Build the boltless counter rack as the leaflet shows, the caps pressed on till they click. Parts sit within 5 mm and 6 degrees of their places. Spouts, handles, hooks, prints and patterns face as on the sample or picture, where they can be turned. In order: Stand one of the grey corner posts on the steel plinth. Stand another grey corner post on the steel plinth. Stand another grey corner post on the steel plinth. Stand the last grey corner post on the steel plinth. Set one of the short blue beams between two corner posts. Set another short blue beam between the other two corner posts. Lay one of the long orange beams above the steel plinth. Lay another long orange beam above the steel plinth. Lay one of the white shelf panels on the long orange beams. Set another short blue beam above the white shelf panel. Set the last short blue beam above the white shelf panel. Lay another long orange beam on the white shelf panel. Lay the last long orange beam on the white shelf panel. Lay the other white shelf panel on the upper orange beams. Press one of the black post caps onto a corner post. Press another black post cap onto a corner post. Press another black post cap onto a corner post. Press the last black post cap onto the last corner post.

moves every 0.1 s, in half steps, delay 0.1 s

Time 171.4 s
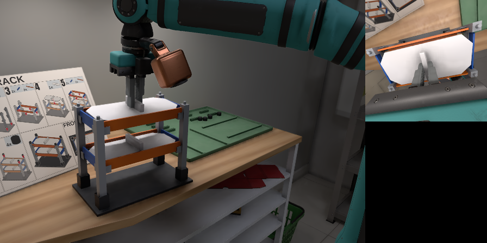C519 R473558436498600503579500561011

R500506503
R501504501
hold
hold
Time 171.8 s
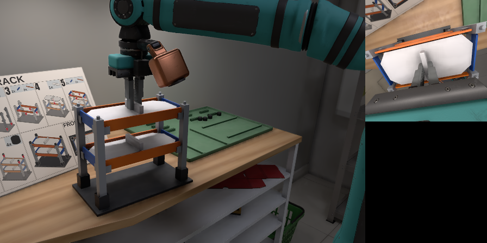C519 R473560436499600501579500561011

hold
R500498500500500500510
hold
hold
R501498499
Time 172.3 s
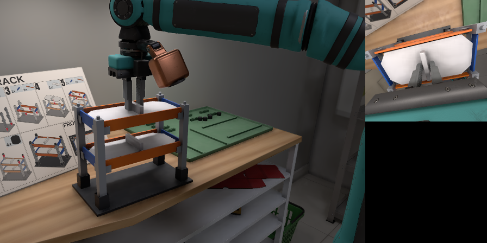C519 R473560436500600501579500561021

R501496499
R504480499
R504462501
R510444516
R516438535500504500500
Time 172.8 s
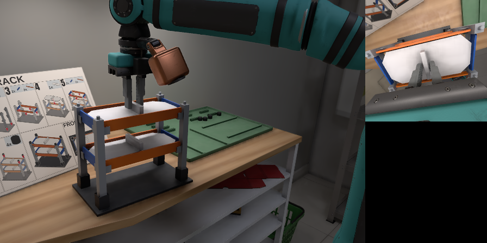C519 R473556436499600501579500561021

R529448573500510500500
R543464607500518500507
R556490637500532500500
R563510652500544500500
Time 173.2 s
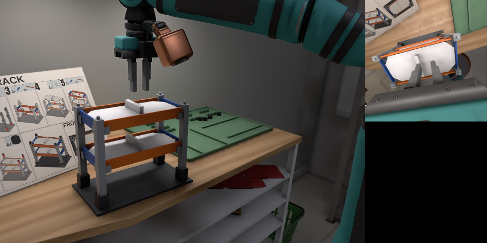C519 R478549448499600500582500557028

R567528659501560501500
R567538659501572501500
R569548658501580499500
R569554655501584499500
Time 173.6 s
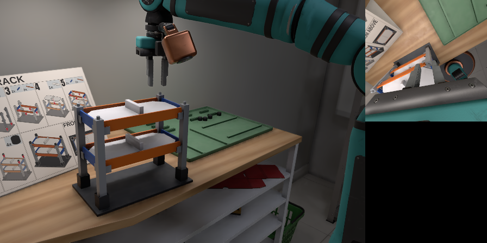C519 R488553473499600500596501527028

R569558652501586499500
R567562651500586500500
R566564650500586500500
R566566650500586500500
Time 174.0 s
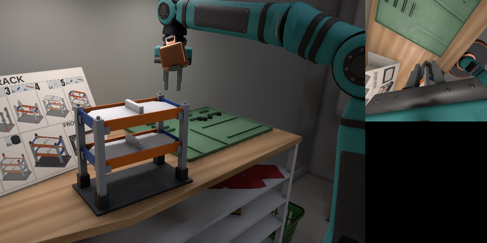C519 R498563498500600500598500480028

R566568650501586499500
R567570648501586499500
R566572647501586499500
R564572645501586499500
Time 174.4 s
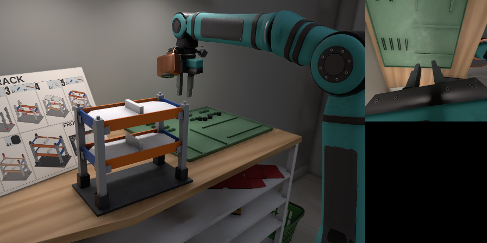C519 R508574522500600499578500438028

R564574645503584500500
R564576645503582500500
R564576645503574500500
R563578644501562499500
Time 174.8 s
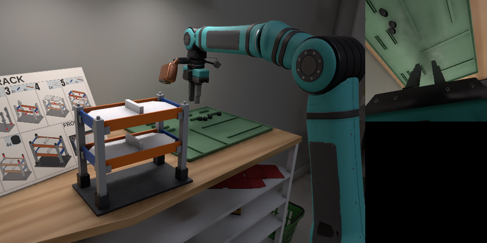C519 R518586546500600499542500409028

R559576637501548499500
R553574626501534499500
R543564599503520500500
R530554569503510500500
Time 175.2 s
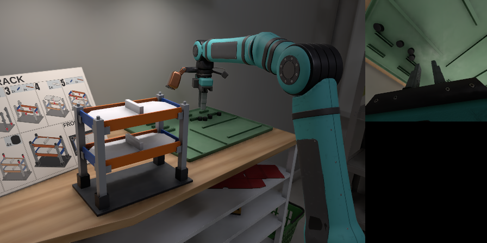C519 R528598568500600499516499401028

R517536537
R509522517
R503510506
hold
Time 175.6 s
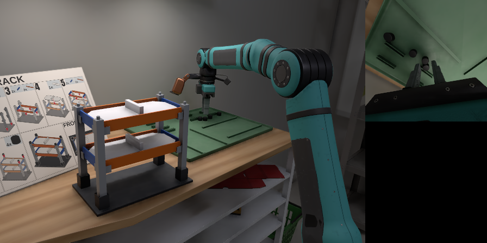C519 R530605575500600500513500401028

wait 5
R501496496
hold
hold
R501508496
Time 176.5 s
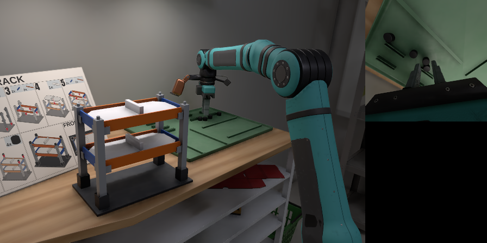C519 R530605575500600500513500401028

R501522496
R503532497
R501534499
R501524499
